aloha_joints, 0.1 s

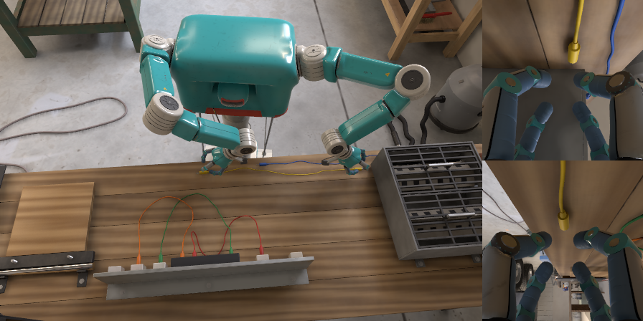R joints 108 10 -105 98 -75 94 -40, 329 -79 899, 6 -63 -77, 76 -47 44, 33, tips 0 -23 123, 23 0 123, 0 23 124, -23 0 123. L joints 97 86 -124 136 -115 92 -57, 286 485 903, -5 65 -76, -63 -61 -48, 34, tips 0 23 123, 24 0 123, 0 -24 123, -24 0 124. Torso joints 430. Base. Camera 911 72 2015, -48 -2 -88, -7 100 1
[1.685, 1.499, -2.163, 2.378, -2.013, 1.599, -0.988, 0.27, 0.000, 0.023, 0.123, 0.024, 0.000, 0.123, 0.000, -0.024, 0.123, -0.024, 0.000, 0.124, 1.885, 0.170, -1.829, 1.706, -1.305, 1.637, -0.690, 0.26, 0.000, -0.023, 0.123, 0.023, 0.000, 0.123, 0.000, 0.023, 0.124, -0.023, 0.000, 0.123, 0.430, 0.000, 0.000, 0.000]

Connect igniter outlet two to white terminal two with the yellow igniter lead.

[1.667, 1.488, -2.165, 2.366, -2.020, 1.589, -0.974, 0.27, 0.000, 0.023, 0.123, 0.024, 0.000, 0.123, 0.000, -0.023, 0.123, -0.024, 0.000, 0.124, 1.874, 0.160, -1.838, 1.698, -1.312, 1.632, -0.687, 0.26, 0.000, -0.023, 0.123, 0.023, 0.000, 0.123, 0.000, 0.024, 0.124, -0.023, 0.000, 0.123, 0.430, 0.000, 0.000, 0.000]
